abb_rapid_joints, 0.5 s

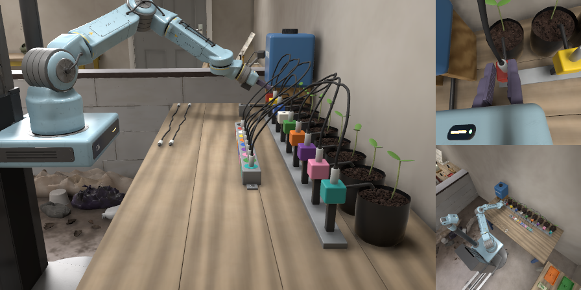R joints -63 65 -55 93 -3 -14 -114, 709 288 122, 88 -1 -47, -1 -100 1, 19. Torso joints 493. Base. Camera 529 -1087 359, 0 95 -31, 100 0 -1
MoveAbsJ [-63.3,65.2,-54.8,93.3,-3.3,-14.2,-114.4], vmax, fine, tool0;
g_MoveTo 19.5;
Set_torso [492.9];
Set_base [0.0,0.0,0.0];

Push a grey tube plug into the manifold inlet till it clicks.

MoveAbsJ [-60.2,50.1,-49.9,112.2,-14.4,-41.4,-115.8], vmax, fine, tool0;
